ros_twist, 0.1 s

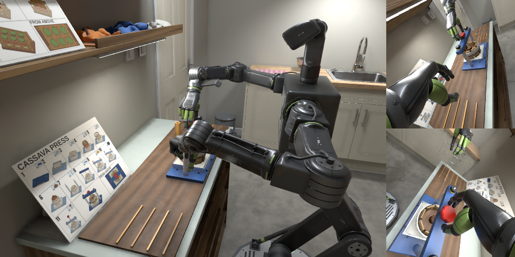R 465 -6 226, 0 -1 -100, 10 99 -1, 55, tips 15 12 124, 24 82 125, 6 82 125, -10 40 66, -22 39 60. L 390 333 239, 15 -21 -97, -56 79 -26, 41, tips 15 -19 124, 24 -74 126, 6 -75 126, -10 -40 66, -22 -39 60. Base. Camera 164 1076 699, 24 -88 -40, -96 -27 0

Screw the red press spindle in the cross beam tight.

right_twist: {linear: {x: 0.001, y: -0.004, z: 0.003}, angular: {x: 0.01, y: 0.00, z: 2.08}}
right_gripper: {position: 0.055}
right_thumb: {thumb_x: 0.000, thumb_y: 0.000, thumb_z: 0.000}
right_index: {index_x: 0.000, index_y: 0.000, index_z: 0.000}
right_middle: {middle_x: 0.000, middle_y: 0.000, middle_z: 0.000}
right_ring: {ring_x: 0.000, ring_y: 0.000, ring_z: 0.000}
right_little: {little_x: 0.000, little_y: 0.000, little_z: 0.000}
left_twist: {linear: {x: 0.000, y: 0.000, z: 0.000}, angular: {x: 0.00, y: 0.00, z: 0.00}}
left_gripper: {position: 0.040}
left_thumb: {thumb_x: 0.000, thumb_y: 0.000, thumb_z: 0.000}
left_index: {index_x: 0.000, index_y: 0.000, index_z: 0.000}
left_middle: {middle_x: 0.000, middle_y: 0.000, middle_z: 0.000}
left_ring: {ring_x: 0.000, ring_y: 0.000, ring_z: 0.000}
left_little: {little_x: 0.000, little_y: 0.000, little_z: 0.000}
cmd_vel: {linear: {x: 0.000, y: 0.000}, angular: {z: 0.00}}
